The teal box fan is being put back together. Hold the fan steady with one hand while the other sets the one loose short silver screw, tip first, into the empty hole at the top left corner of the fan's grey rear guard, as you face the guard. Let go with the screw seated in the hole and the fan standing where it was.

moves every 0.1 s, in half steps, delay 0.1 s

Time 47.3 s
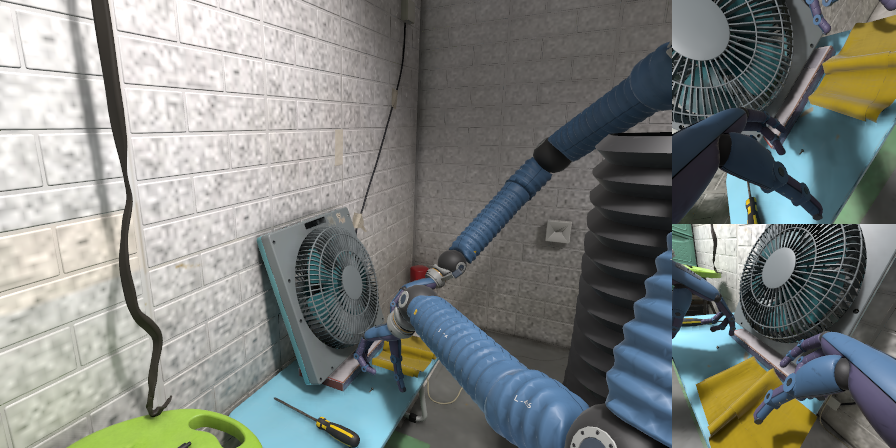C514 R551645519475581447403480515046t515498643i515584642m507535581r491532571e674528574 L524650464493600493566499425101t515523640i521391642m504422639r487439631e568584330

Lm499477500r502475501
Lm500487500r501488498
Lm501492500
Lm502498500r501494499
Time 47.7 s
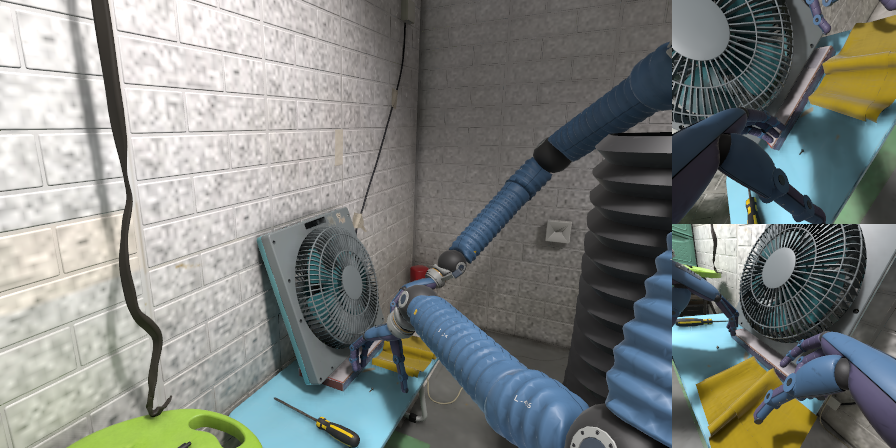C514 R551645519475581447403480515046t515498643i515584642m507535581r491532571e674528574 L524650464493600493566499425116t515527639i523389642m503390643r489392638e568584330

hold
Li499500500m501508500r500502500
Li496500500m499539493r499525500
Li494500500m500564470r500561483
Li494500500m501561445r502570452
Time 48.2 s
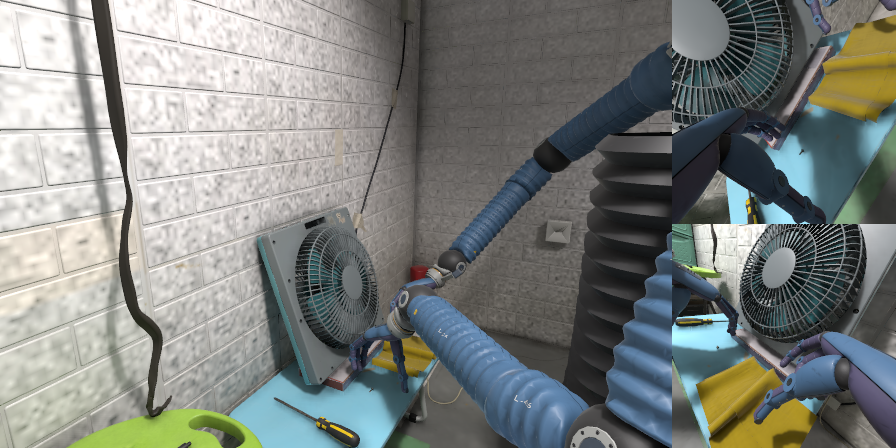C514 R551645519475581447403480515046t515498643i515584642m507535581r491532571e674528574 L524650464493600493566499425115t515527638i521389642m504405642r489397638e568584330

Lm503533450r502547438
Lr502517456
Lm501501491
Lr501500494
